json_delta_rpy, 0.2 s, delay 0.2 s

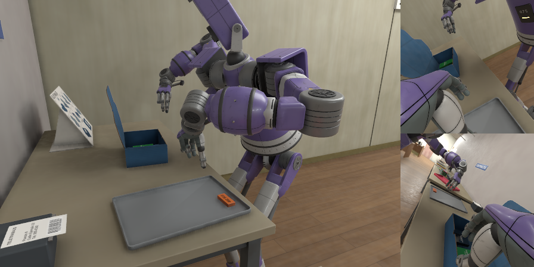R 197 -382 972, 22 27 -94, 60 72 35, 34, tips 15 22 124, 23 71 125, 6 71 125, -10 40 66. L 374 119 915, -17 1 -98, 21 98 -3, 76, tips 15 -1 124, 24 -92 125, 7 -92 125, -10 -40 66. Base. Camera 832 754 1230, -57 -77 -29, -80 60 -1

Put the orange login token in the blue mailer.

{"left": {"position": {"x": 1.0, "y": 42.4, "z": -3.0}, "rotation": {"roll": 0.2, "pitch": 0.9, "yaw": 1.0}}}
